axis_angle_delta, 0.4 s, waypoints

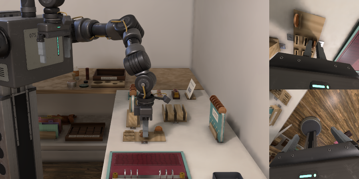R 353 -160 342, 0 0 -100, 0 -100 0, 110. L 610 40 31, 0 0 -100, 53 -85 0, 16. Camera 1223 -1036 570, -50 82 -28, 85 52 0

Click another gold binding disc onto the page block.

right position: 0.0 0.0 0.0
left position: 0.0 0.0 0.1; gripper: 0.0
